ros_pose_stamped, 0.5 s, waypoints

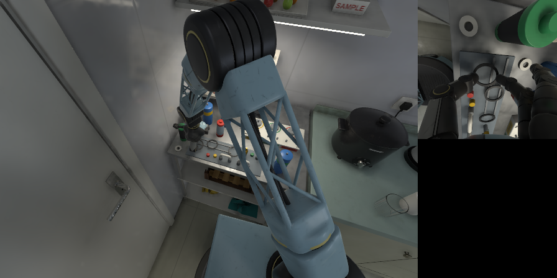R 554 426 854, 16 -1 -99, 99 0 16, 36, tips 0 -31 176, 30 97 175, 0 28 178, -30 97 175. Base. Camera 11 223 1674, 57 15 -81, 25 -97 0
pose: {position: {x: 0.5543, y: 0.4265, z: 0.8536}, orientation: {x: 0.704, y: 0.706, z: 0.051, w: 0.061}}
gripper: {position: 0.0361}
thumb: {thumb_x: 0.0000, thumb_y: -0.0310, thumb_z: 0.1758}
index: {index_x: 0.0303, index_y: 0.0974, index_z: 0.1750}
middle: {middle_x: 0.0000, middle_y: 0.0284, middle_z: 0.1778}
ring: {ring_x: -0.0303, ring_y: 0.0975, ring_z: 0.1750}
base: {forward: 0.0000, left: 0.0000, turn_left: 0.000}

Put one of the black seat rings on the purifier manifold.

pose: {position: {x: 0.5522, y: 0.3839, z: 0.9386}, orientation: {x: 0.705, y: 0.706, z: 0.045, w: 0.056}}
gripper: {position: 0.0215}
thumb: {thumb_x: 0.0000, thumb_y: -0.0246, thumb_z: 0.1744}
index: {index_x: 0.0303, index_y: 0.0942, index_z: 0.1758}
middle: {middle_x: 0.0000, middle_y: 0.0176, middle_z: 0.1749}
ring: {ring_x: -0.0303, ring_y: 0.0943, ring_z: 0.1758}
base: {forward: 0.0002, left: 0.0000, turn_left: 0.000}
